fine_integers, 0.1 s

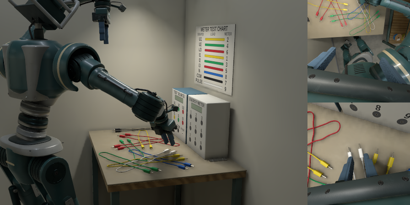R 433 -354 60, 47 -1 -88, -4 -100 -1, 26. L 257 -132 507, -8 -12 -99, -76 -63 14, 110. Base. Camera -770 -1243 520, 76 62 -19, 63 -77 1
43274,-35369,5984,30426,-629,7625,2576,25659,-13172,50688,27164,-12665,-256,11000,0,0,0

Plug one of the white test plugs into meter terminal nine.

43478,-35460,5384,30424,-629,7624,2576,25657,-13173,50686,27165,-12665,-256,11000,-33,-6,-2
